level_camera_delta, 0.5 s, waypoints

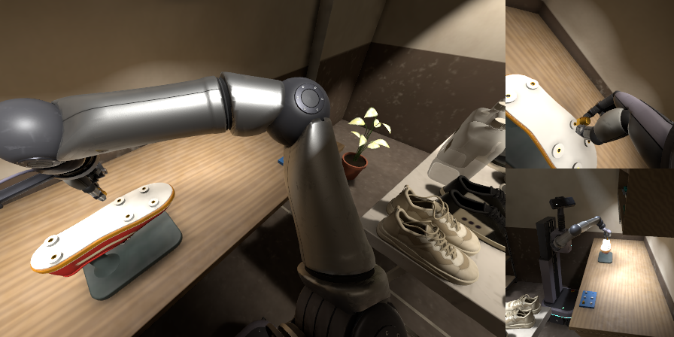R -300 288 228, 1 100 0, -69 0 73, 5, tips 13 27 104, 13 52 106, 6 38 53, -8 36 47. Base. Head -36 44. Camera 510, 0 70 71, 100 0 0

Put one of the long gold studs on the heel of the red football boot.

R411518433500460501495t501511496i502488496m500500500r500500500 B500500500 E501500
